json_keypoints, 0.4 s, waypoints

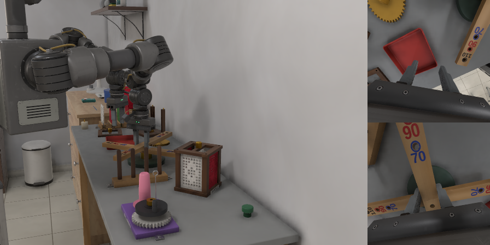R 500 3 82, 0 -1 -100, -47 88 0, 35. L 530 261 132, 0 0 -100, -88 -48 0, 50. Base. Camera -291 -1338 541, 59 78 -23, 80 -60 0
{"right": {"points": [500.8, 4.0, 201.7, 513.5, -21.1, 81.8, 487.4, 27.8, 81.6]}, "left": {"points": [529.7, 261.0, 251.6, 499.1, 244.0, 131.5, 561.1, 277.5, 131.7]}, "base": [0.0, 0.0, 0.000]}

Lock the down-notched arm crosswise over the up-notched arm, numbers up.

{"right": {"points": [500.4, 3.9, 198.5, 505.1, -5.6, 78.6, 495.5, 12.4, 78.5]}, "left": {"points": [529.5, 260.9, 251.7, 498.9, 244.0, 131.6, 560.9, 277.5, 131.9]}, "base": [0.1, 0.0, 0.000]}
